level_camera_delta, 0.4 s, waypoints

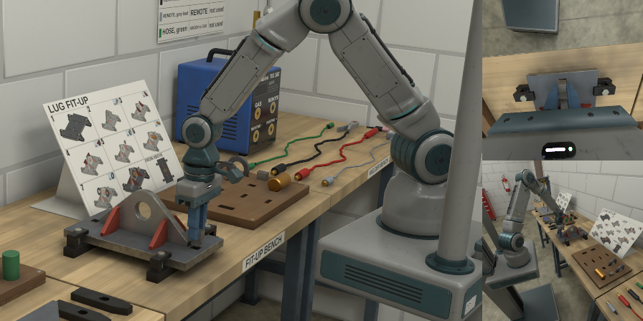R -53 630 1571, 0 100 0, -46 0 -89, 15. Base. Camera 1524, 2 29 96, 100 -6 0

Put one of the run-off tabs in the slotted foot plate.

R500503500500500500485 B500500500
